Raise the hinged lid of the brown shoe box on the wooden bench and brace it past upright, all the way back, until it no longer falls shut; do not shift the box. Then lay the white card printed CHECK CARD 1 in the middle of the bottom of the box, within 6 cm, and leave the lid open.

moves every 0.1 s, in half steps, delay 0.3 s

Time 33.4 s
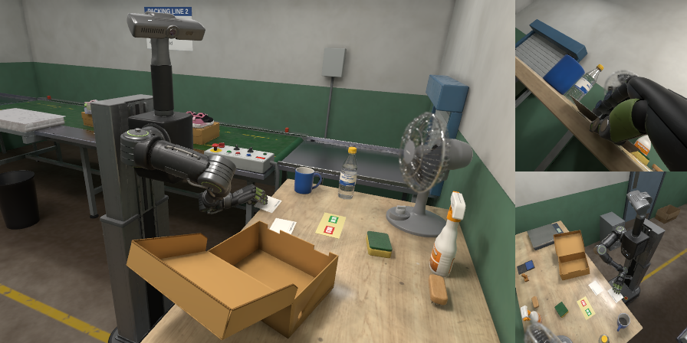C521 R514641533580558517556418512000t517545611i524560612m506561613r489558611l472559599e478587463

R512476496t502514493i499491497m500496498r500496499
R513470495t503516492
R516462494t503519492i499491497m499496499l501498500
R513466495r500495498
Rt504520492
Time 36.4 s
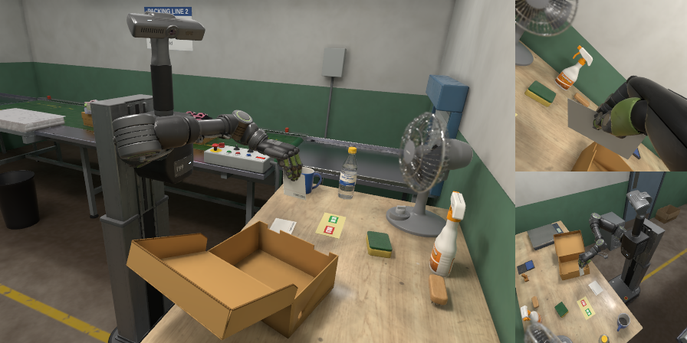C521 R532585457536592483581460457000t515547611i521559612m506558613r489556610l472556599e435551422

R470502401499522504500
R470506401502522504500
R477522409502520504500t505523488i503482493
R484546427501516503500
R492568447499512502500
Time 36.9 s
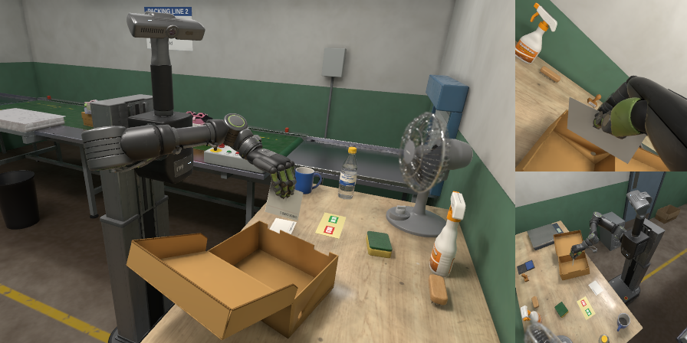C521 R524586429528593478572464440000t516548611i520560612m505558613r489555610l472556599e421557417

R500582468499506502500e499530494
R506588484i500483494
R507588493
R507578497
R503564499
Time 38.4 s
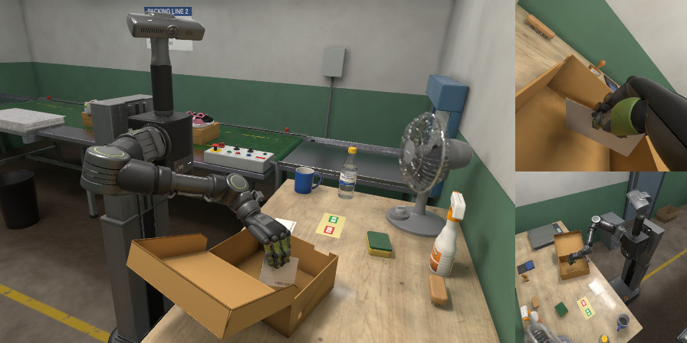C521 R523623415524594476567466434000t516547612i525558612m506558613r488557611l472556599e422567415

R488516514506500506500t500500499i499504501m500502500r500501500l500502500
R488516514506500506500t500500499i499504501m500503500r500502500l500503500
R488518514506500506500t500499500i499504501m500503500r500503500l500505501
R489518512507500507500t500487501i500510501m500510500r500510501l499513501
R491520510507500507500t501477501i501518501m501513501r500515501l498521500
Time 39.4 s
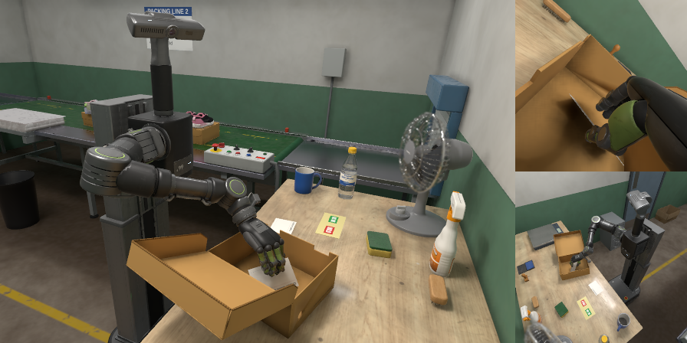C521 R518633420513598488570482431042t516521613i524579614m506578614r489578611l473575599e423568415

R496520507506500506500m500501500
R493516507504500505500
R492506509
R492488509
R494466508497500498500e482502498
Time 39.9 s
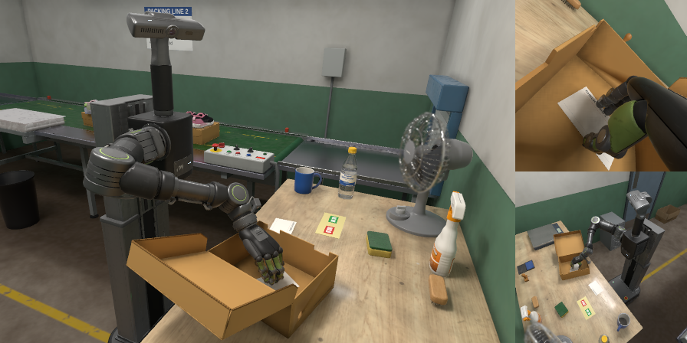C521 R516638421508599492571489431044t516520613i525580614m506580614r489580611l472581598e424568415

R496450507496500495500
R497440505496502495500
R498424506493500493500
R497404508490500491500
R493392507488500489500
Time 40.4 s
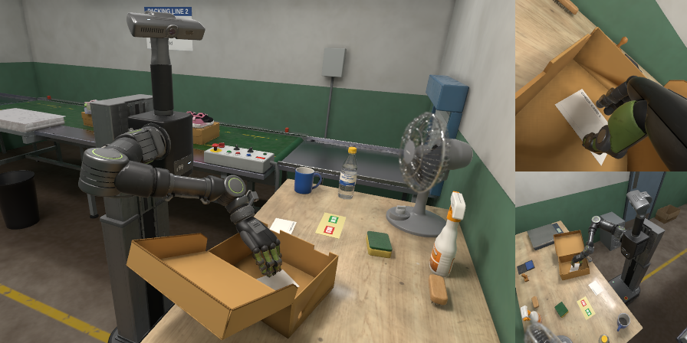C521 R515629422510599491570486430044t516520613i525580614m506580614r489580611l472581598e420568415

R492390509488500489500
R493390510486500488500
R494390508487500487500
R496414507490500491500
R498458503
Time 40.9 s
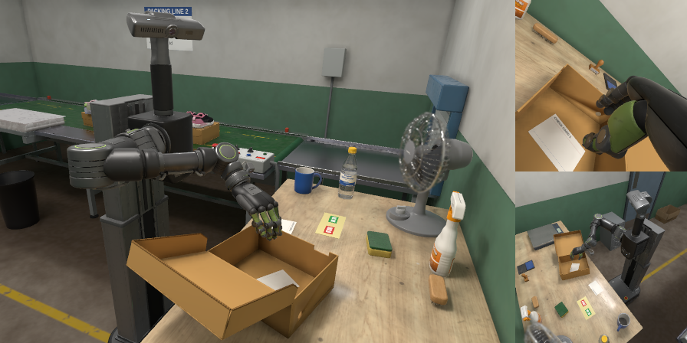C521 R514602424520596480568472433044t516520613i525580614m506580614r489580611l472581598e415564416

hold
hold
R501500503
hold
hold
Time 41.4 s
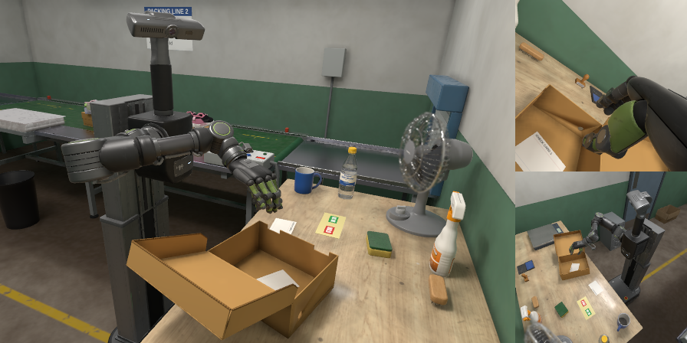C521 R513591424524594476567466434044t516520613i525580614m506580614r489580611l472581598e414562416

R502498504
hold
hold
hold
hold
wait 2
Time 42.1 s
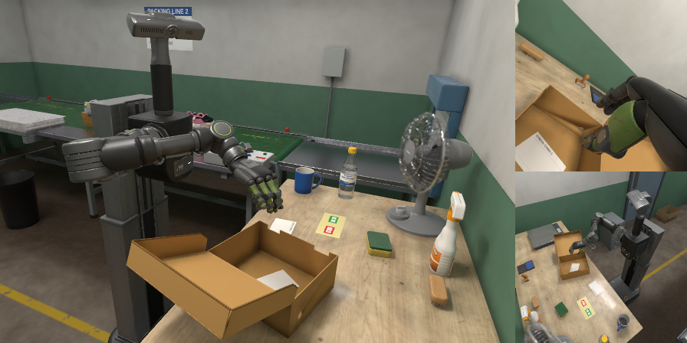C521 R513591425524594476567466434044t516520613i525580614m506580614r489580611l472581598e414562416

hold
hold
hold
hold
hold
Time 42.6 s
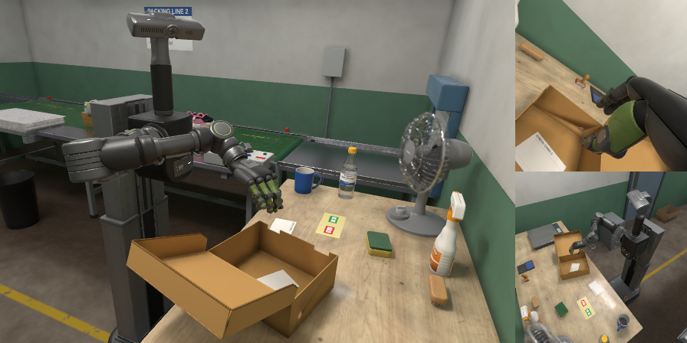C521 R513591425524594476567466434044t516520613i525580614m506580614r489580611l472581598e414562416

hold
hold
hold
hold
hold
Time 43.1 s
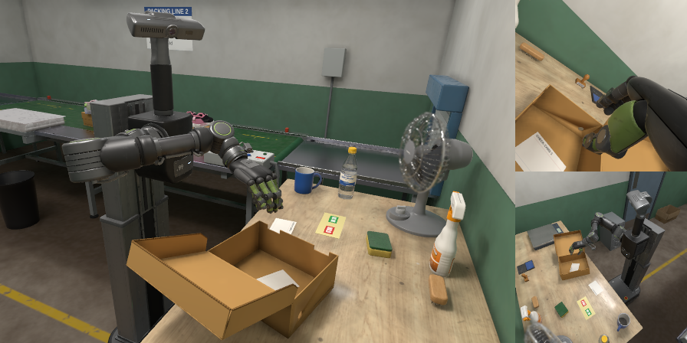C521 R513591425524594476567466434044t516520613i525580614m506580614r489580611l472581598e414562416

done
